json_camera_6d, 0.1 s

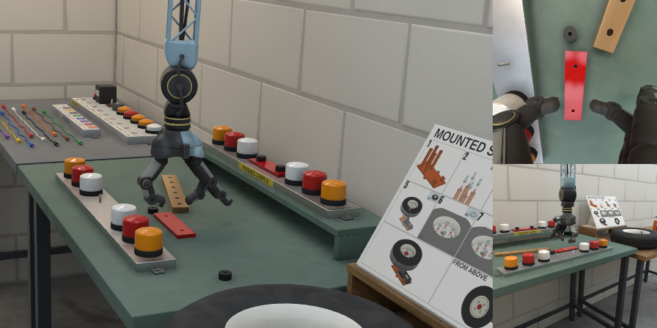R -164 90 1865, -5 97 24, 91 -6 41, 49, tips 0 -37 159, 30 117 163, 0 35 161, -30 117 163. Camera 1448, 5 -97 -24
{"arm": {"position": [-0.164, 0.090, 1.865], "rotation": [-0.416, -0.236, 0.879, 0.908, -0.056, 0.415], "gripper": 0.049, "thumb": [0.000, -0.037, 0.159], "index": [0.030, 0.117, 0.163], "middle": [0.000, 0.035, 0.161], "ring": [-0.030, 0.117, 0.163]}}

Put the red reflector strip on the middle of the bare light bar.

{"arm": {"position": [-0.164, 0.101, 1.868], "rotation": [-0.419, -0.235, 0.877, 0.906, -0.057, 0.418], "gripper": 0.049, "thumb": [0.000, -0.038, 0.159], "index": [0.030, 0.125, 0.157], "middle": [0.000, 0.036, 0.160], "ring": [-0.030, 0.121, 0.160]}}
